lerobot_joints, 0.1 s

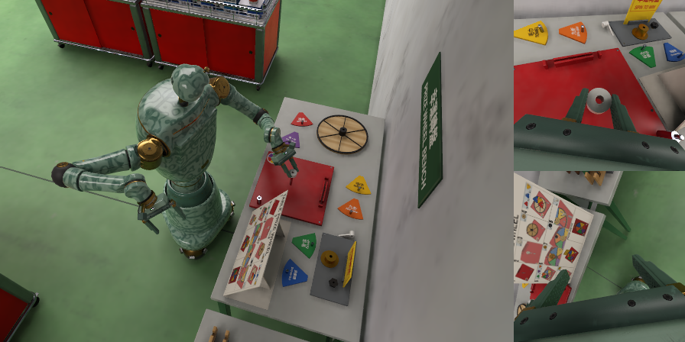R joints 82 125 -52 143 124 -76 -91, 321 -421 282, 54 2 -84, -57 -73 -38, 110. L joints 43 30 -35 119 54 -99 -119, 571 152 125, 70 -20 -68, -27 -96 0, 38. Torso joints 275. Base. Camera 912 -800 1501, -29 51 -81, 86 52 2
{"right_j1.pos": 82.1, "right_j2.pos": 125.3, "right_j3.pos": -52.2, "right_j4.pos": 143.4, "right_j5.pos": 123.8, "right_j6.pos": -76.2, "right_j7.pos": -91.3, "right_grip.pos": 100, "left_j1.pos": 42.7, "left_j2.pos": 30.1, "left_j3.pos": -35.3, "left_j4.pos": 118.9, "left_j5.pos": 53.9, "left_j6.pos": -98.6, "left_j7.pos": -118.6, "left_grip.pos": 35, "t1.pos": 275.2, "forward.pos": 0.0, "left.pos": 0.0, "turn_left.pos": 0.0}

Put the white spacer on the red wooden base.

{"right_j1.pos": 82.1, "right_j2.pos": 125.3, "right_j3.pos": -52.2, "right_j4.pos": 143.4, "right_j5.pos": 123.8, "right_j6.pos": -76.2, "right_j7.pos": -91.3, "right_grip.pos": 100, "left_j1.pos": 41.7, "left_j2.pos": 30.7, "left_j3.pos": -35.4, "left_j4.pos": 118.8, "left_j5.pos": 52.8, "left_j6.pos": -96.9, "left_j7.pos": -119.3, "left_grip.pos": 26, "t1.pos": 275.2, "forward.pos": 0.1, "left.pos": -0.1, "turn_left.pos": 0.0}
